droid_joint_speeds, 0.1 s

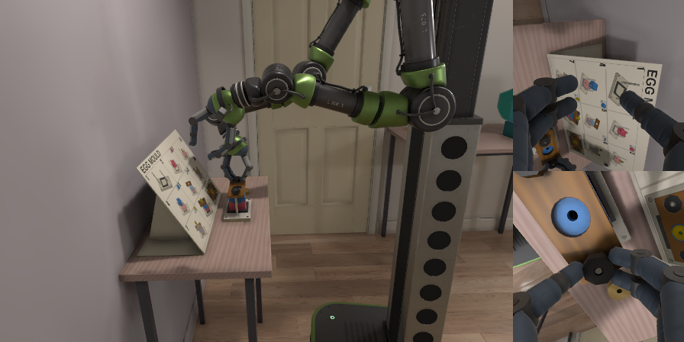R joints -15 24 54 20 -112 31, 511 -73 913, 0 0 -100, 97 -26 0, 22, tips 0 -21 144, 12 18 146, -12 18 146. L joints 9 -20 127 15 -35 163, 508 269 1128, 55 4 -83, 83 -3 55, 39, tips 0 29 146, 12 -27 147, -12 -27 147. Torso joints 833. Camera 243 1057 1362, 16 -92 -35, -99 -16 -4

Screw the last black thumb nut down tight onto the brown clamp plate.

[0.17, -0.36, 0.52, 0.78, 0.79, 1.71, 0.97, 0.000, 0.083, -0.059, 0.000, -0.070, -0.036, 0.000, -0.069, -0.036, 0.00, 0.01, -0.01, 0.01, 0.00, 0.00, 0.69, 0.000, 0.000, 0.000, 0.000, 0.000, 0.000, 0.000, 0.000, 0.000, 0.000]
